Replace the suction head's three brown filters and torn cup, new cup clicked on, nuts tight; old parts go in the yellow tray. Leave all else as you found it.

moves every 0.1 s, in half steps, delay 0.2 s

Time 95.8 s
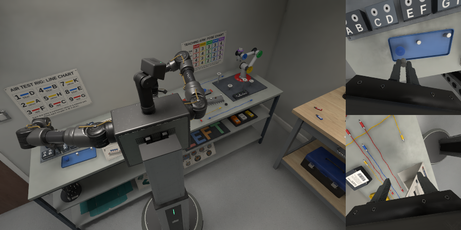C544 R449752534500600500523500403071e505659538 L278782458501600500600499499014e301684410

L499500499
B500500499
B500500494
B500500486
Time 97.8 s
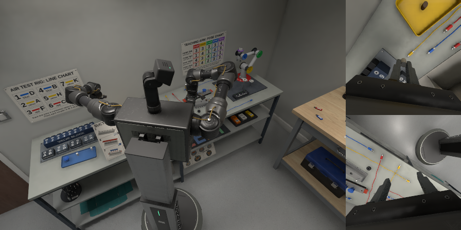C544 R521752521500600500465500406071e570659493 L337782554500600499583500444015e330684501

B500500413
B500500414
L500500498502502500500 B500500415
B500500418
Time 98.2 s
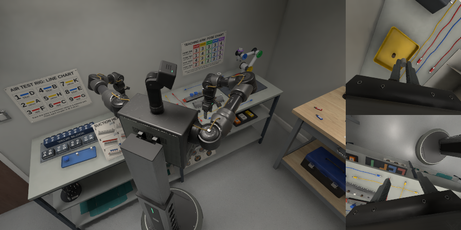C544 R548752503500600500443500418071e588659463 L377782581500600499566500425015e357684531

B500500420
B500500425
L497498499 B500500429
B500500435
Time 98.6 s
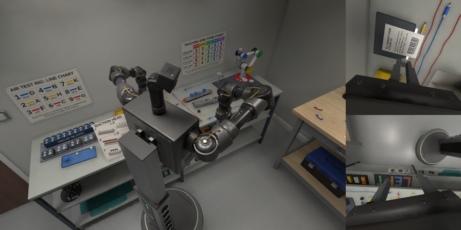C544 R568752480500600500425500434071e597659432 L421782596500600500545500411015e389684553

R498498501 B500500440
L498500501500498500500 B500500446
B500500451
R498500501 B500500459
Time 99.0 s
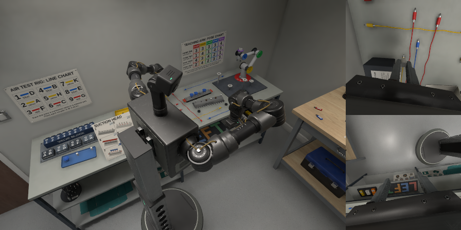C544 R579752459500600500413500450071e599659406 L457782601500600500527500404015e418684564

L499500498 B500500466
L497500500 B500500474
B500500481
R498500501 L496500501 B500500489
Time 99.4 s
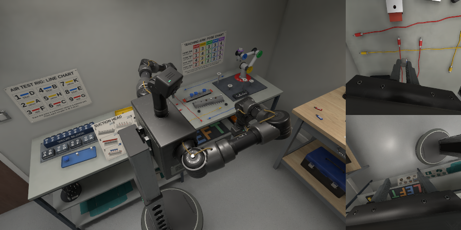C544 R585752444500600500408500461071e598659389 L481782600500600500516500401015e438684569

B502500495
B509500498
L500500500 B521500499
R505502503 B534500498
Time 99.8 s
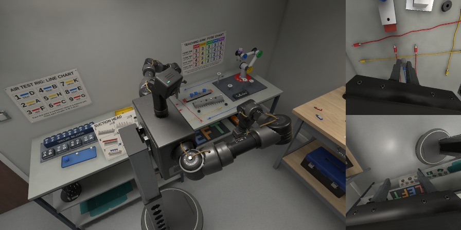C544 R586752439500600500406500465071e597659384 L488782600500600500512500401015e444684570

B546500496
B556500495
B562500494
B565500494
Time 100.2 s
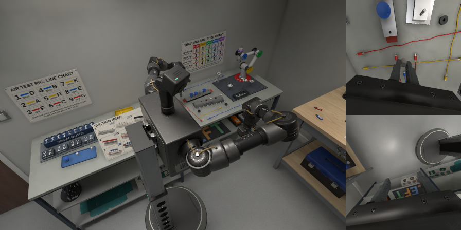C544 R596751444500600500406500465071e608659389 L500782605500600500511500401015e456684576

B565499493
B561500494
B555500496
B546500497
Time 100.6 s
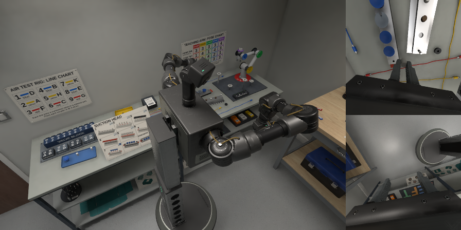C544 R622752454500600500406500467071e631659398 L528782616500600500510500400015e483684587

B534500495
B522500498
hold
hold
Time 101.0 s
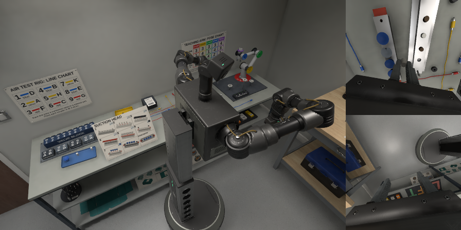C544 R641752461499600500405499468071e649659405 L549783624499600500508500400015e503684595

hold
hold
hold
hold
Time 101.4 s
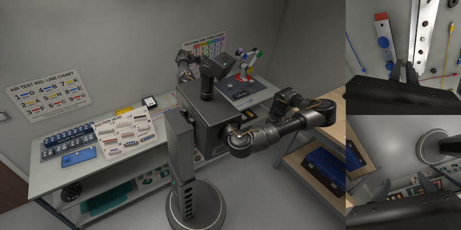C544 R642751461500600500405500468071e651659405 L550782624500600500508500400015e505684596

hold
hold
hold
hold
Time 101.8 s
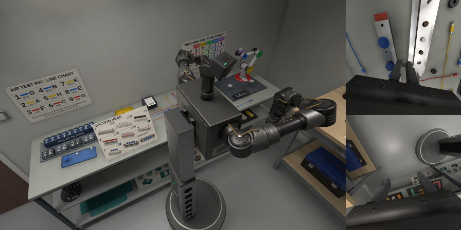C544 R642752461500600500405500468071e651659405 L551782625500600500508500400015e504684596

L494500476
L487502447
L478506420
L476516408
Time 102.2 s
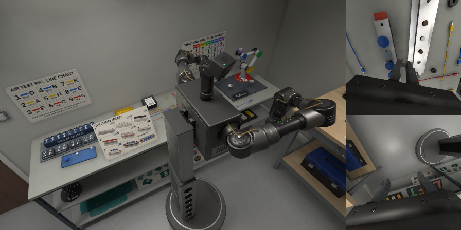C544 R642752461500600500405500468071e651659405 L550782623500600500508500400015e503684596

L481542428
L489566461
L496564487
L501544499
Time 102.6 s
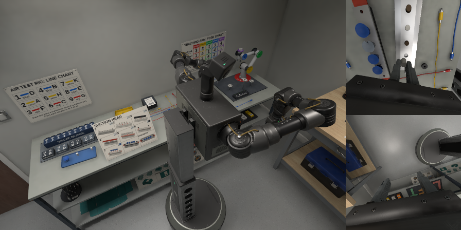C544 R642751461500600500405500468071e651659405 L546786607500600501508501400015e496685595

L501518501
L499504499
hold
hold
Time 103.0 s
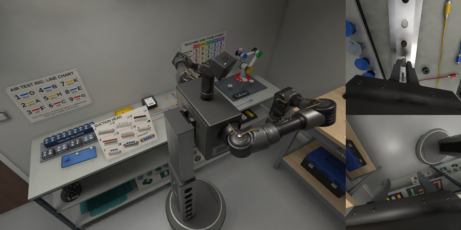C544 R642752461500600500405500468071e651659405 L546796606500600500508500400015e498688596

hold
hold
hold
hold
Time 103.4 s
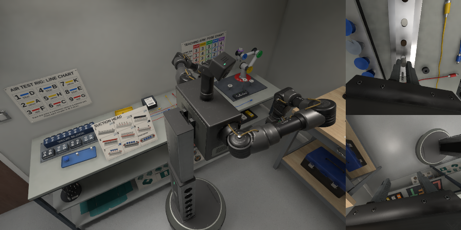C544 R642752461500600500405500468071e651659405 L545796605500600500508500400015e498688595

hold
hold
hold
L503500500
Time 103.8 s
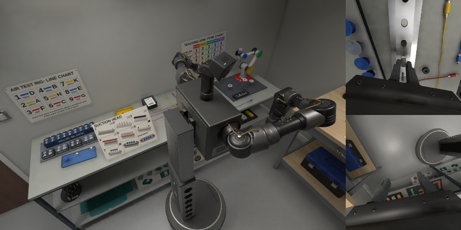C544 R642752461500600500405500468071e651659405 L545796605500600500508500400015e498688595

L503500500
hold
hold
hold
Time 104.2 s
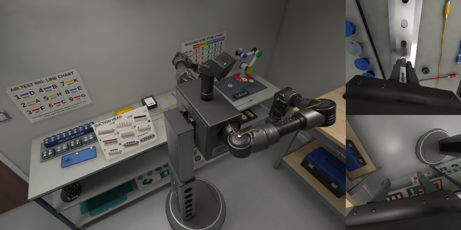C544 R642752461500600500405500468071e651659405 L546796605500600500508500400015e499688596

L499504499
L497510500
L497512500
L496512498
L496510498
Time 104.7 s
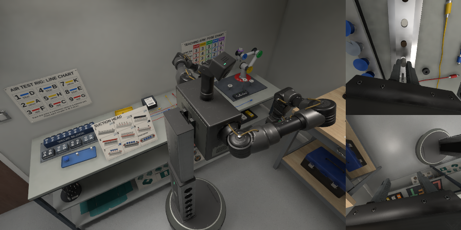C544 R642752461500600500405500468071e651659405 L545797605500600500509500400015e499689595

L497510500
L500510500
L500512500
L500510500
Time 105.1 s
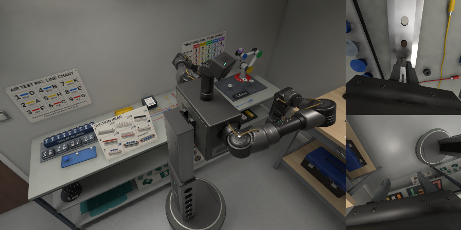C544 R642752461500600500405500468071e651659405 L545799605500600500508500400015e499690595

L500510500
L500510500
L499510499
L499510499
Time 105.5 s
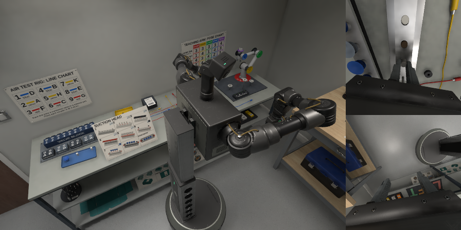C544 R642752461500600500405500468071e651659405 L545802605500600500508500400015e500691595

hold
L500500500
hold
hold
hold
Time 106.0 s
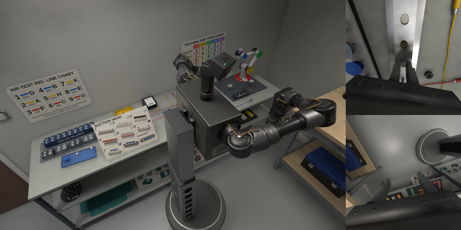C544 R642752461500600500405500468071e651659405 L545803605500600500508500400015e501691595

hold
hold
L500500500500500500513
hold
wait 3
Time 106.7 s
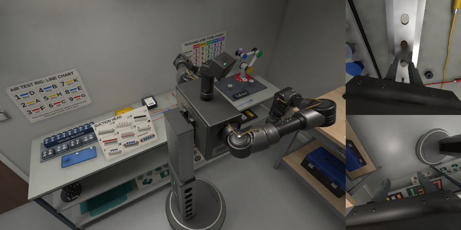C544 R642752461500600500405500468071e651659405 L545803605500600500508500400028e501691595

L500482500
L500456500
L510432502
L525416504500502500500
L545438511
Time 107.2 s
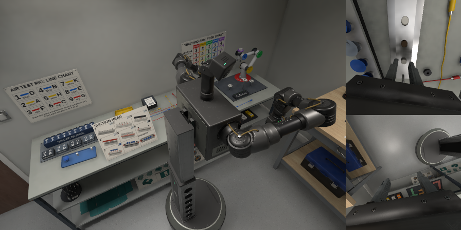C544 R642752461500600500405500468071e651659405 L545797605500600500508500400028e499690595

L566480516499502501500
L559518514499502501500
L535530509
L508522503
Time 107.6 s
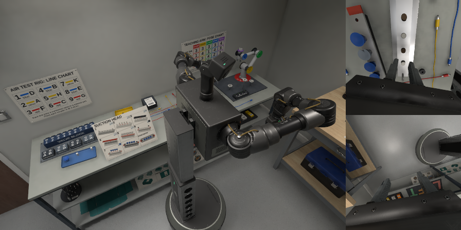C544 R642751461500600500405500468071e651659405 L555788608500600500507500400028e502687596

hold
hold
hold
hold
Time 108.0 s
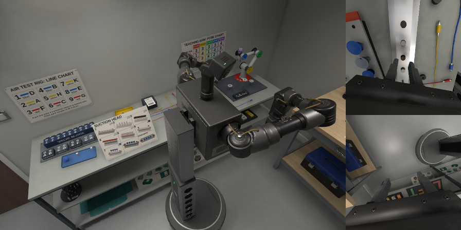C544 R642752461500600500405500468071e651659405 L557792609500600500507500400028e508689596

hold
hold
hold
hold
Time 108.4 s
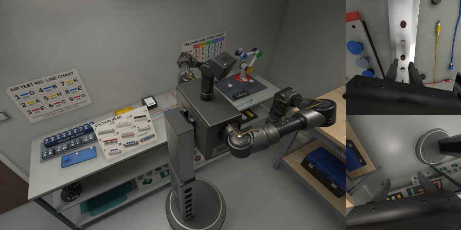C544 R642752461500600500405500468071e651659405 L557792609500600500507500400028e508689596

L500500500
L500504500
L500518500
L497534500
